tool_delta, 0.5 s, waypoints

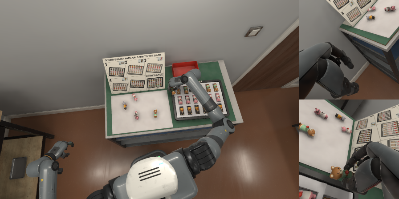R 161 1105 503, 0 100 0, -99 0 11, 6, tips 16 32 123, 25 63 124, 6 45 64, -14 42 56. L -488 1028 73, 1 100 0, -20 0 -98, 19, tips 17 -22 124, 26 -71 125, 6 -43 75, -13 -41 67. Base. Camera 2093, -1 93 36, 100 1 0

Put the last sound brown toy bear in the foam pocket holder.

R471453513500500510494t502508497i499491497m500500500r500500500 L500500500500500500501t500500500i500500500m500500500r500500499 B500500500
